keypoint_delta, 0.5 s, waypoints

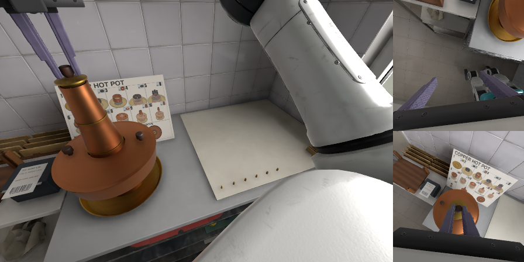R -268 100 318, -27 90 33, 78 1 62, 20. L -390 238 -68, 0 100 0, 77 0 64, 128. Base. Head -40 40. Camera 1367, 0 64 77, 100 0 0

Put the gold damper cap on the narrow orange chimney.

R499507500491500491513500509 L500500500 B500500500
